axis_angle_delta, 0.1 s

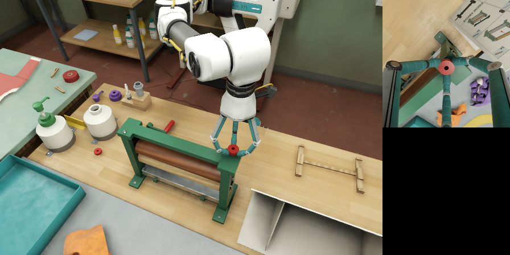R 630 167 268, 2 1 -100, 95 31 2, 23, tips 0 -17 199, 16 9 199, -15 10 199. Base. Camera 1041 282 830, -58 -33 -75, -45 89 -5

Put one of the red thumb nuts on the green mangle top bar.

position: 0.0 0.0 -0.3; rotation: 0.37 0.86 -0.35 0.1; gripper: 0.8; thumb: 0.0 2.0 -0.6; index: -2.6 -1.4 -1.2; middle: 2.6 -1.6 -1.2
base: 0.0 0.0 0.0
